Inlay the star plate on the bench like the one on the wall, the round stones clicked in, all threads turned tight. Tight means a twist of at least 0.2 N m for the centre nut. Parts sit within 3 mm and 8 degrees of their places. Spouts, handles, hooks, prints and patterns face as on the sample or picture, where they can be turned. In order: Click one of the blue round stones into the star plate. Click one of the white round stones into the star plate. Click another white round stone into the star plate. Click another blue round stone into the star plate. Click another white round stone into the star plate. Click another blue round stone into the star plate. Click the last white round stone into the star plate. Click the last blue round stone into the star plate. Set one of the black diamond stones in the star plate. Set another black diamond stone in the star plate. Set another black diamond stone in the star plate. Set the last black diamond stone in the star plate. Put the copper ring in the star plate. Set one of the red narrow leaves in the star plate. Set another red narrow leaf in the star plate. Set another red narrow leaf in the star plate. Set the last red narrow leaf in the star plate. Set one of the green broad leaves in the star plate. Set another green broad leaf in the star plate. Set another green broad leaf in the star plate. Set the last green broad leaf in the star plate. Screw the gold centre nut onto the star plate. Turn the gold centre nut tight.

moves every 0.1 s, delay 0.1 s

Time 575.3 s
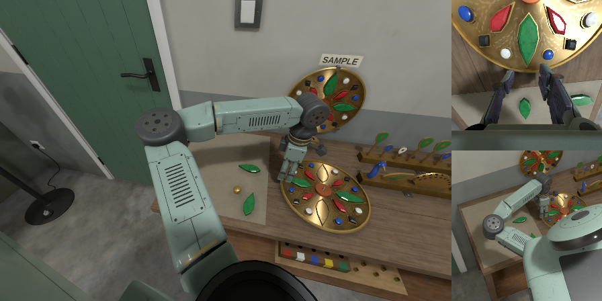C544 R545618348500600500467500406047e457561321

R459501517
R463501515499498501500
R470502512
R477502509500499501500
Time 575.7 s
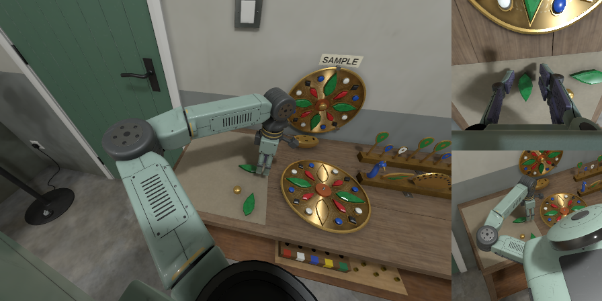C544 R529619355500600499470500405047e447562314

R484502506501499500500
R490501504
R495501502
R498500501e499503500
